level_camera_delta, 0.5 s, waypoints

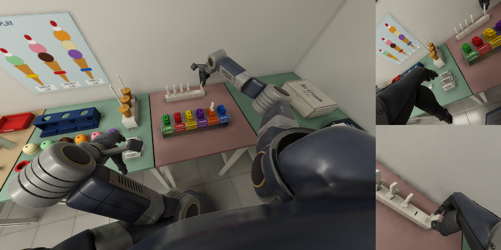R 91 502 680, 0 100 0, -24 0 97, 6, tips 15 29 125, 16 57 127, 6 44 74, -10 40 66, -21 39 59. L -216 397 160, 0 100 0, 36 0 -93, 96, tips 15 12 123, 21 -106 124, 4 -106 125, -13 -107 122, -28 -104 102. Base. Camera 1421, 0 82 57, 100 0 0

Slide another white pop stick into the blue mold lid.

R502461496500500500494t501511497i502490495m500500495r500500495l501500497 L500500500 B500500500
